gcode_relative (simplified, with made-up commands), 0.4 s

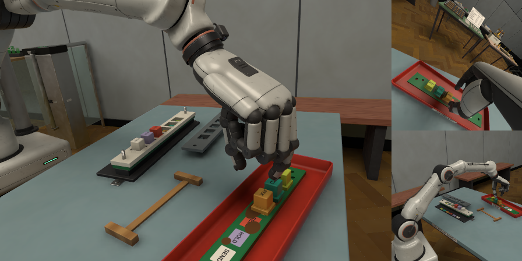R 869 134 946, -2 0 -100, 100 -3 -2, 23, tips 21 36 177, 21 98 179, 9 62 105, -14 57 94, -30 56 84. Base. Camera 1041 -253 1182, -56 74 -37, 82 57 -9

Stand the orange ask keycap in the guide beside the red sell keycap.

G91 G1 X6.9 Y-2.6 Z-23.8 A0.1 B0.0 C-0.3 S22.8
